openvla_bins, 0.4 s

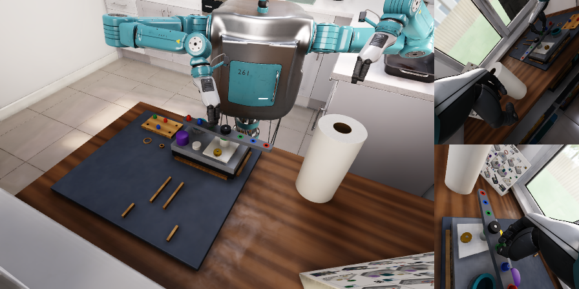R -18 -75 798, -2 73 69, 23 67 -70, 7, tips 15 35 125, 24 55 126, 6 57 125. L 418 -190 758, -2 73 69, 62 -53 58, 12, tips 17 -27 106, 18 -66 108, 7 -43 74. Base. Camera 650, 2 -73 -68

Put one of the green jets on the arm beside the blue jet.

128 133 133 128 128 128 0 128 128 128 128 128 128 128 128 128 128 128 128 128 128 128 34 128 128 128 128 128 128 128 128 128 128 128 128
